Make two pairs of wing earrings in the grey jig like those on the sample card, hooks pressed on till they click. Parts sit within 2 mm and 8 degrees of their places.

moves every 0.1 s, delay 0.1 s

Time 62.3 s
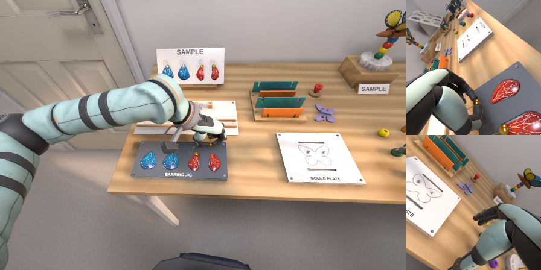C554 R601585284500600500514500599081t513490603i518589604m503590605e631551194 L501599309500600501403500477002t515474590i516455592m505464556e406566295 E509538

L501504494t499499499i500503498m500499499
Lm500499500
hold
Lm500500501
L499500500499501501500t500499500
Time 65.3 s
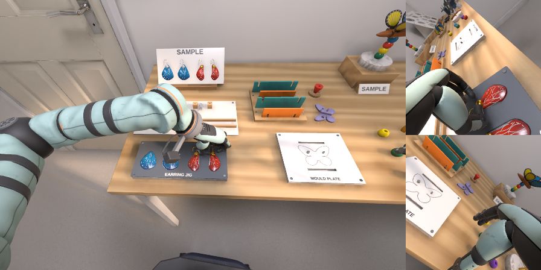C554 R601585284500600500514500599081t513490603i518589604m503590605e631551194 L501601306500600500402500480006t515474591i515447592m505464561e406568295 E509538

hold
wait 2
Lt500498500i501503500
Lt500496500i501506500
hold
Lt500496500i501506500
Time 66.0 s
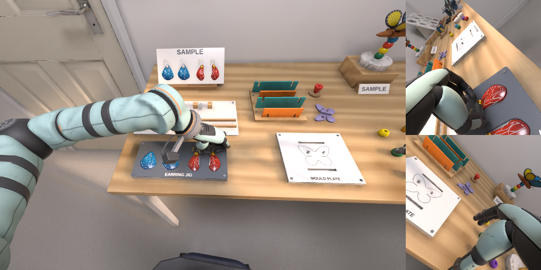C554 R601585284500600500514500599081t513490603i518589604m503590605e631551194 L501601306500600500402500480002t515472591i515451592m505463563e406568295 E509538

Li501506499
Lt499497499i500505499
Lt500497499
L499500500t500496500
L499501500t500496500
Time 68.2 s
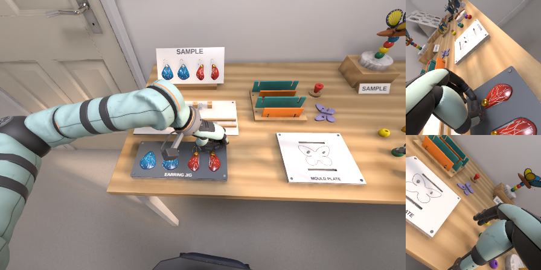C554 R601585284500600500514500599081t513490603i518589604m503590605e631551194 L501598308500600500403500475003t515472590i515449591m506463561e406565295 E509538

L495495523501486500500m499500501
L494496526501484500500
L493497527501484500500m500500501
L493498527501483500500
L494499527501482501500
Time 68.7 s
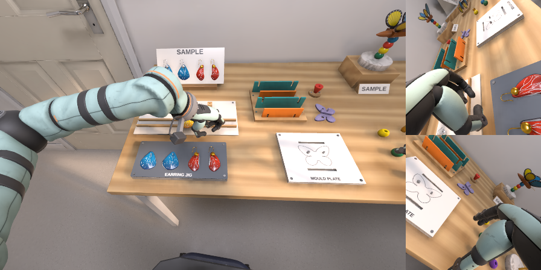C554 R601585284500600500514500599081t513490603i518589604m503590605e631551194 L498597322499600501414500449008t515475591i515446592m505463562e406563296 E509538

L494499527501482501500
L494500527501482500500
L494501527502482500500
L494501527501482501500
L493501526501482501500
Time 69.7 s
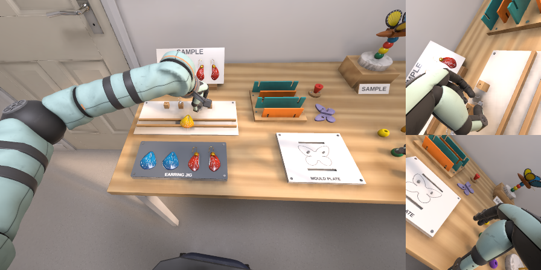C554 R601585284500600500514500599081t513490603i518589604m503590605e631551194 L492599349495600501462499408008t515475591i515446592m506463562e415561300 E509538

L498504505501489501500
L498502502501494501500
L499499499500498500500
hold
hold
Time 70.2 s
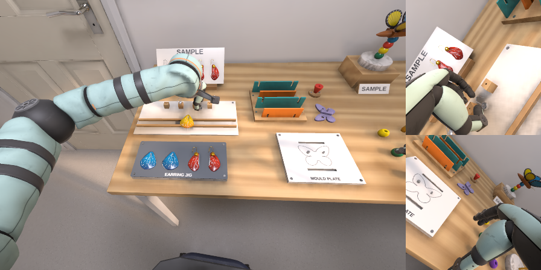C554 R601585284500600500514500599081t513490603i518589604m503590605e631551194 L492601352495600501477500403008t515475591i515446592m506463562e418562301 E509538

L499507499501498502500
L499513499501496504500
L499511499
L500506499
L499502498
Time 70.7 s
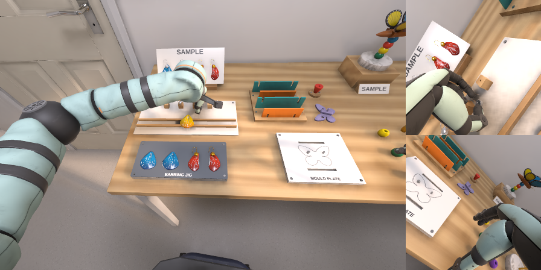C554 R601585284500600500514500599081t513490603i518589604m503590605e631551194 L491606352491600501481500402008t515475591i515446592m506463562e420564301 E509538

L499501499
L499500499
hold
Li499500500
hold
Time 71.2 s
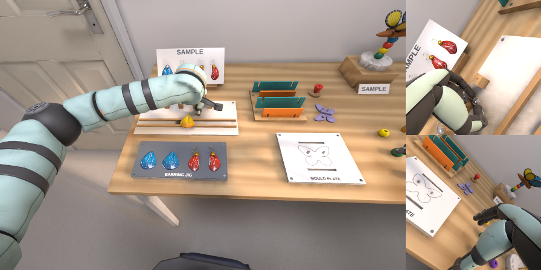C554 R601585284500600500514500599081t513490603i518589604m503590605e631551194 L492607352491600501481500402008t515475591i515446591m506463562e420564301 E509538

hold
hold
hold
Lt500495500i501505500
hold
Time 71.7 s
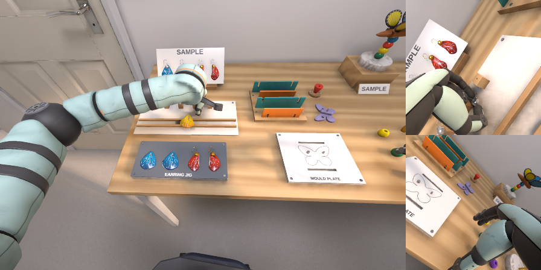C554 R601585284500600500514500599081t513490603i518589604m503590605e631551194 L491607352491600501481500402008t515475591i515446592m506463562e420564301 E509538

Li501505500
Lt500502500
Lt500501499i500502499m500500499
Lt500500498m500500497
L499498499t500497498i500503498
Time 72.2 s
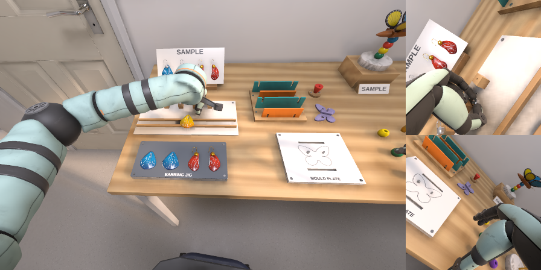C554 R601585284500600500514500599081t513490603i518589604m503590605e631551194 L491607352491600501481500402004t514473591i515451591m506463562e420564301 E509538

L499496499i500503499m500500497
L499493499m500500497
L499491499
L499488499m500500497
L499485499
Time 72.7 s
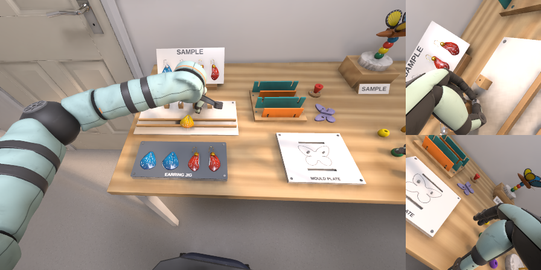C554 R601585284500600500514500599081t513490603i518589604m503590605e631551194 L491604352491600501481500402002t514472590i515452591m506463557e420563302 E509538

L499487499
L499492499
hold
hold
hold
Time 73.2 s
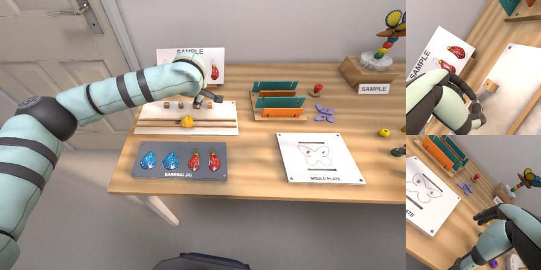C554 R601585284500600500514500599081t513490603i518589604m503590605e631551194 L491600352491600501481500402002t514472590i515452591m506463556e420561302 E509538

L499498499501502500500
L498496497501505500500
L497496495500508499500
L497496494500510499500
L497496493500512499500
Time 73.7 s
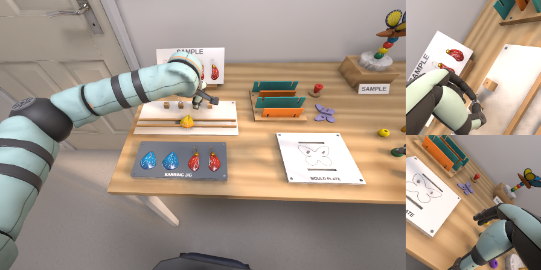C554 R601585284500600500514500599081t513490603i518589604m503590605e631551194 L491599351492600503470501405002t514472590i515452591m506463556e417561301 E509538

L496496492500513499500
L495497491500514499500
L494497490501515499500
L494497488500516499500
L493497487500516499500
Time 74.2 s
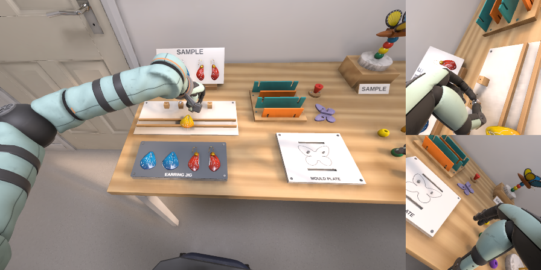C554 R601585284500600500514500599081t513490603i518589604m503590605e631551194 L489598346495600506445502417002t514472590i515452591m506463556e409562297 E509538

L493497486500516499500
L493497485500517499500
L493498485499518499500
L493498486499518499500t501498500i501503499
L492499486500518499500
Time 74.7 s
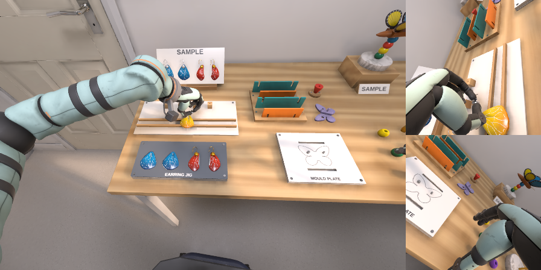C554 R601585284500600500514500599081t513490603i518589604m503590605e631551194 L486598339498600507423503437002t514472590i515452591m506463556e401562294 E509538

L492499485500519498500
L492499485499519499500
L493499486499519499500
L494499486499519499500
L493499486499519499500
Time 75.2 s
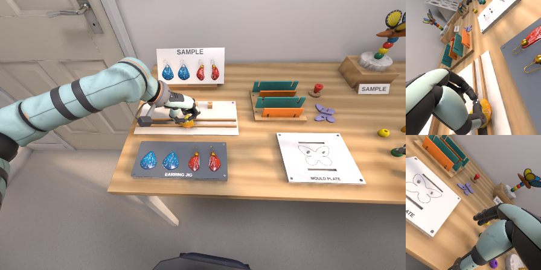C554 R601585284500600500514500599081t513490603i518589604m503590605e632551194 L483598331503600506405505468002t515473591i516452591m506463556e395562289 E509538

L492499485499519499500t500496499i500503498
L492500485499519499500
L493500486499519499500
L494501486499519500500
L494501487499518500500
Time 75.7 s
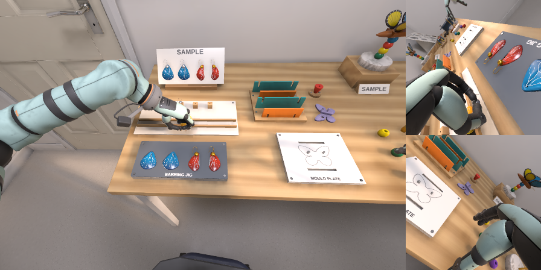C554 R601585284500600500514500599081t513490603i518589604m503590605e632551194 L479598323506600503400506507001t515472591i516453591m506463556e392564286 E509538

L494500488499518499500
L495501488499518499500
L495501489499517500500
L495501491499516500500
L496502492499515500500
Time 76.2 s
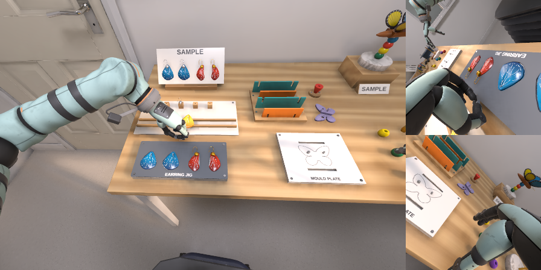C554 R601585284500600500514500599081t513490603i518589604m503590605e632551194 L476599317508600499407508537001t515472591i516453591m506463556e393565287 E509538

L497502492499515500500
L497502493499515500500
L497502495499513500500
L498502496499512500500
L498502497500512500500
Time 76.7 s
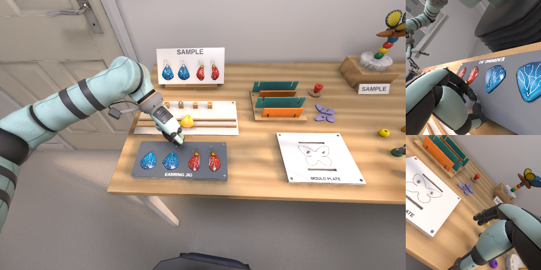C554 R601585284500600500514500599081t513490603i518589604m503590605e632551194 L475601314508600495422509562001t515472591i516453591m506463556e397566290 E509538

L499502498500510500500
L500503498499506501500
L499503499
L499501500
L499500499
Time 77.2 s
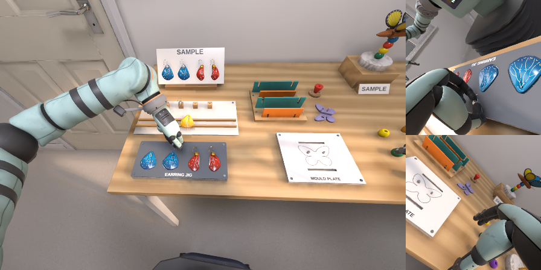C554 R601585284500600500514500599081t513490603i518589604m503590605e631551194 L474603313506600493429509570001t515472591i516453591m506463556e400567291 E509538

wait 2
Lt500498499i500502499
Lt500499500i500501500
Lt500501500i500499500
Lt500501500
Lt500502500i500498500
Lt500503500i499497500
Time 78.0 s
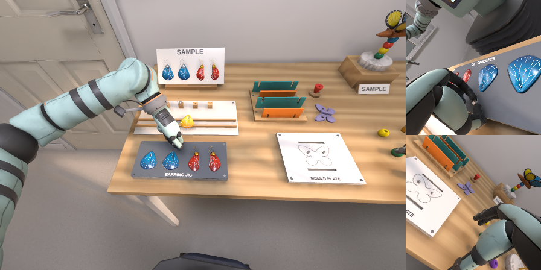C554 R601585284500600500514500599081t513490603i518589604m503590605e632551194 L474604313506600493429509569003t514473591i515452591m506463556e400567291 E509538

Lt500504500i499495500
Lt500503500i499495500m500500501
Lt500501500m500500504
Lm500500505
Lm500500505
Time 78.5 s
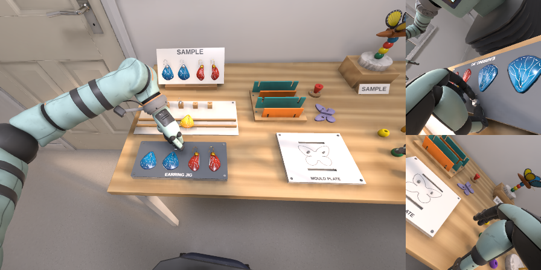C554 R601585284500600500514500599081t513490603i518589604m503590605e632551194 L474604313506600493429509569009t514477591i515446591m506463557e400567291 E509538

L500496499
L500494499
L499488499m500500501
L499484499500498500500
L499489499500489500500
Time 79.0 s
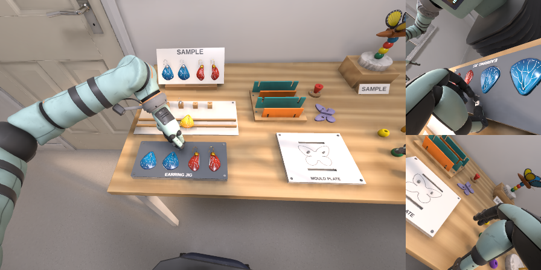C554 R601585284500600500514500599081t513490603i518589604m503590605e632551194 L475600313506600493428509569009t514476591i515446591m506463562e399565291 E509538

L499496499499479501500
L499499499498468502500
L499498500498461502500
L499498499498459502500
L499499499497458502500
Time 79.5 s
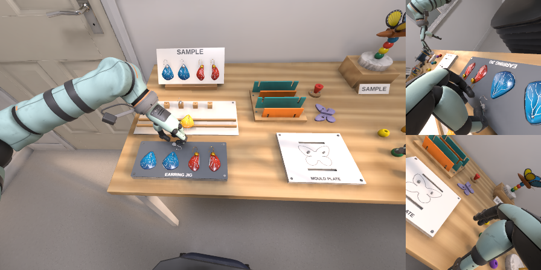C554 R601585284500600500514500599081t513490603i518589604m503590605e632551194 L474599314506600494403507522009t514476591i515446591m506463562e388562283 E509538

L500499499497458502500
L500498499498458502500
L500499499498458502500
L500499499498459502500
L499498500498464502500
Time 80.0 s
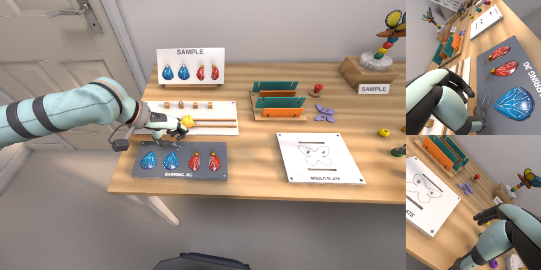C554 R601585284500600500514500599081t513490603i518589604m503590605e632551194 L475599313506600494416502445009t514476591i515446591m506463562e383555279 E509538

L499497500499472501500
L498498500503484504500
L497498501506495506500
L498499500504500504500
L499499499502500502500
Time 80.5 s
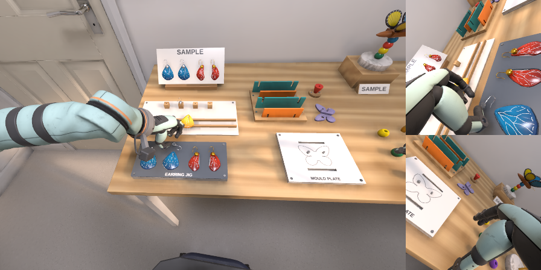C554 R601585284500600500514500599081t513490603i518589604m503590605e632551194 L474599314502600499440500420009t514476591i515446591m506463562e385554282 E509538

hold
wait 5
L500499499
hold
hold
L500499499502501503500
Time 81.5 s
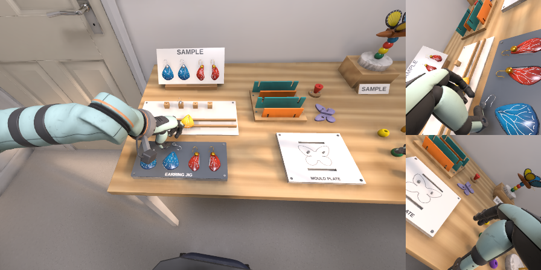C554 R601585284500600500514500599081t513490603i518589604m503590605e632551194 L474599314500600501440500420009t514476591i515446591m506463562e386555282 E509538

L500499499505501507500
L500499499507501510500
L500498499508501511500
L501499498509501511500
L501500498509501512500
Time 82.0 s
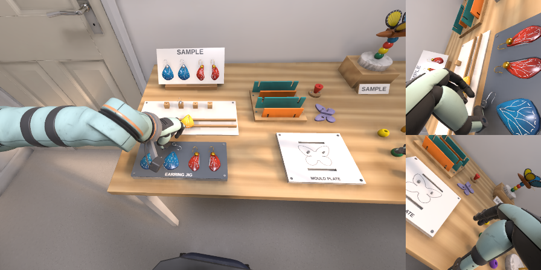C554 R601585284500600500514500599081t513490603i518589604m503590605e632551194 L473599314484598512438499421009t514476591i515446591m506463562e390555286 E509538

L500499498510502513500
L500499499510502513500
L500500499510501513500
L501500498511501514500
L501500498511502514500
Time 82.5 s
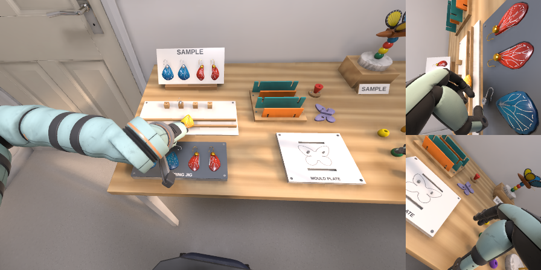C554 R601585284500600500514500599081t513490603i518589604m503590605e632551194 L473599315462587530436499423009t514476591i515446591m506463562e400556294 E509538

L500500498511502513500
L500500498511501513500
L500500499511501513500
L500500499511501513500
L500500498510501512500e520499508
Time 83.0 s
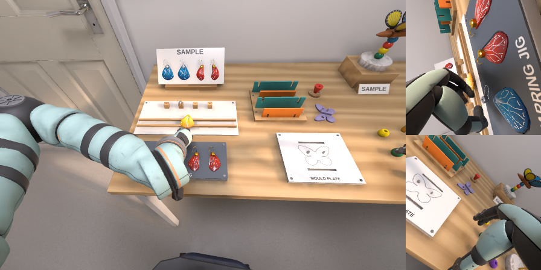C554 R601585284500600500514500599081t513490603i518589604m503590605e631551194 L473599315441564549434498425009t514476591i515446591m506463562e414558300 E509538

L499501498509502511500e521490508
L499500499509502510500e524482509
L500500499508501509500e528476509
L500500498507500508500e531471508
L499502498504500504500e523480504
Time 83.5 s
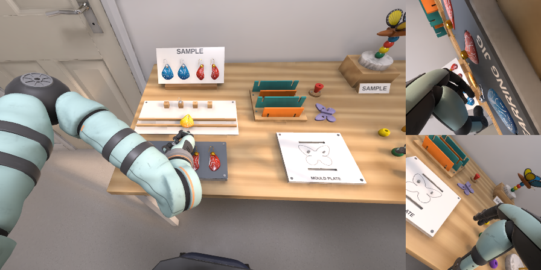C554 R601585284500600500514500599081t513490603i518589604m503590605e631551194 L473600315433545559433497426009t514476591i515446591m506463562e425550304 E509538

L499505498501500501500
L499506498e504502501
L499504498e504499500
Le502500500
hold
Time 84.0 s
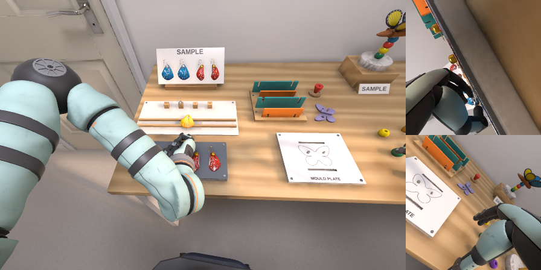C554 R601585284500600500514500599081t513490603i518589604m503590605e631551194 L473602315432542560433498426009t514476591i515446591m506463562e433545306 E509538

L499499498
hold
hold
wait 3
L499498498
hold
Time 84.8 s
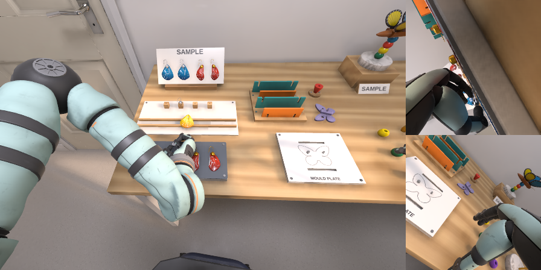C554 R601585284500600500514500599081t513490603i518589604m503590605e631551194 L472602315432542560433497426009t514476591i515446591m506463562e432544306 E509538

hold
hold
L499499498
Le504497500
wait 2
Lt500497500i500502501
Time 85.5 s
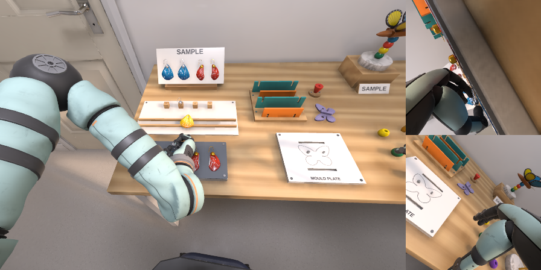C554 R601585284500600500514500599081t513490603i518589604m503590605e631551194 L472602315432542560433497426009t514476591i515446591m506463562e434543306 E509538

Lt500495500i500504501
Li500505501
Li501505500
Li501506500
Lt500502499i500501499
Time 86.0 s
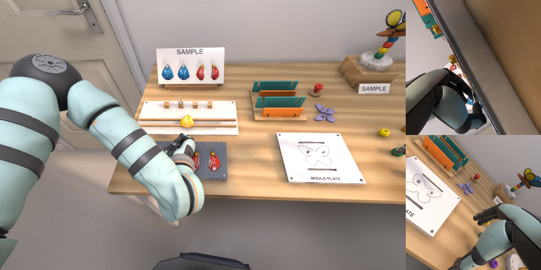C554 R601585284500600500514500599081t513490603i518589604m503590605e631551194 L472602315432542560433497426003t514472591i515450592m506463562e434543306 E509538

Lt500501498i500503498
Lt501499498m500500497
Lt501497499i501503499
L499497498e502498500
L499496498499500499500i500503499m500500497e499494500
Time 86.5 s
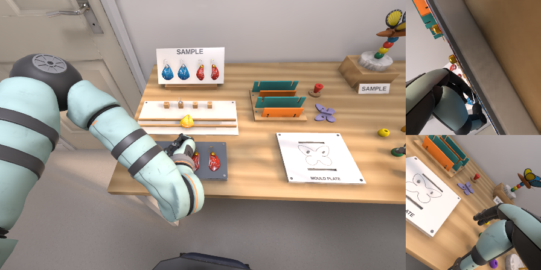C554 R601585284500600500514500599081t513490603i518589604m503590605e631551194 L472602315432542560433497426002t515473590i516452592m506463559e434542306 E509538

L499495498495501495500e482500498
L499495499490502490500e464505495
L498496499488503487500
L498496499488504487500e460502490
L499497499488504487500e463500488
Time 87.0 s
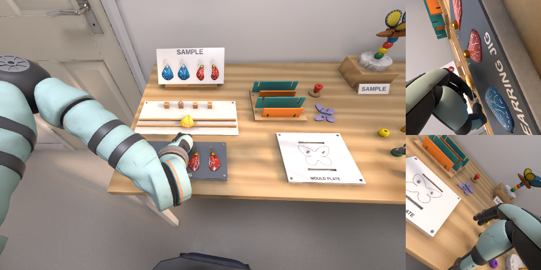C554 R601585284500600500514500599081t513490603i518589604m503590605e631551194 L473601315442561554430497429002t515473590i515453592m506463557e422542304 E509538

L499497499487504488500
L499497500487504488500
L499498500487503488500
L498498499486503488500
L498498499486503488500
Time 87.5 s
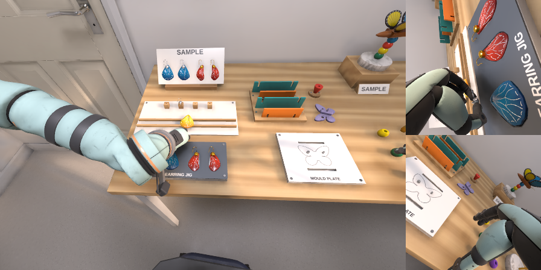C554 R601585284500600500514500599081t513490603i518589604m503590605e631551194 L473601315464585538424497435002t515473590i515453592m506463557e401539294 E509538

L499499499486503488500
L499499500486504488500
L499498499486504488500
L499498499486503488500
L499499499485503489500
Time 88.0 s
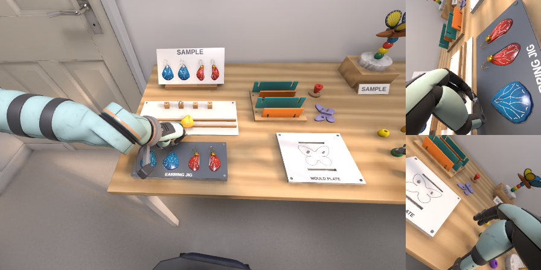C554 R601585284500600500514500599081t513490603i518589604m503590605e632551194 L473601314486598515419498441002t515473590i515453592m506463557e390536285 E509538

L499499500485503489500
L500499500485503489500
L499499499485503490500
L499499499485504490500
L499499500486504490500
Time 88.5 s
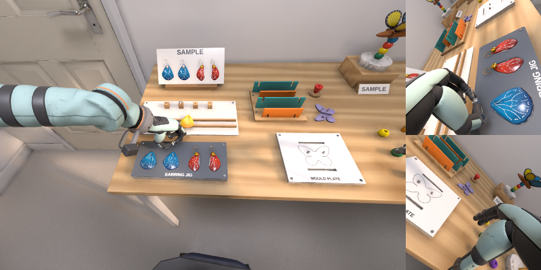C554 R601585284500600500514500599081t513490603i518589604m503590605e632551194 L474602313504599490416498446002t515473590i515453592m506463557e386536282 E509538

L499500500486503491500
L499500499485503491500
L500500499484503491500
L500500499484503491500
L500500499484504491500
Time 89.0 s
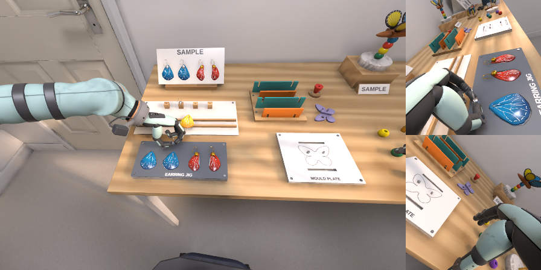C554 R601585284500600500514500599081t513490603i518589604m503590605e632551194 L474602313521589459412498452002t515473590i515453592m506463557e386542282 E509538

L499500499484504491500
L500500499484503491500
L500500499484503492500
L500500499484503492500e507528505
L501500498484503492500e507543501
